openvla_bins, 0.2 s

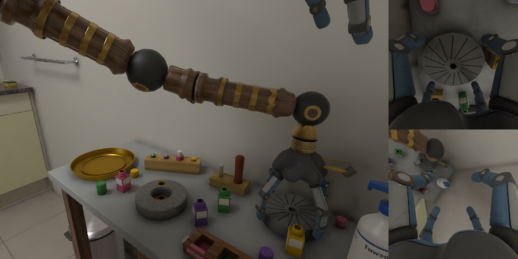R 262 -177 341, 42 73 54, 69 13 -71, 120, tips 0 -70 179, 70 0 179, 0 70 179, -70 0 179. L 270 216 653, -1 94 35, 29 34 -90, 170, tips 0 94 179, 95 0 179, 0 -95 179, -95 0 179. Camera 469, 1 -94 -34

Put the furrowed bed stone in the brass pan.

128 128 128 128 128 128 156 128 128 128 128 128 128 128 128 128 128 128 128 128 137 131 128 128 128 192 128 123 128 121 128 128 128 135 128 135 128 128
